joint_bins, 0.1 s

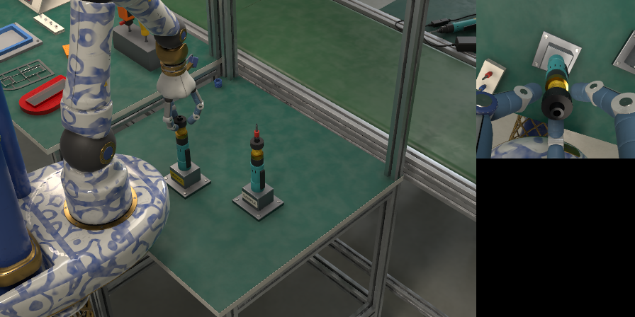R joints -20 11 4 132 -1 36 118, 359 131 959, 1 1 -100, -5 -100 -1, 34, tips 0 -24 146, 22 14 147, -22 13 146. Torso joints 563. Base. Camera -393 -1131 2097, 45 61 -66, 79 -61 -3

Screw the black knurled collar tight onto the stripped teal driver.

134 129 134 127 126 129 88 72 128 128 128 128 128 128 128 128 128 128 128 128 128
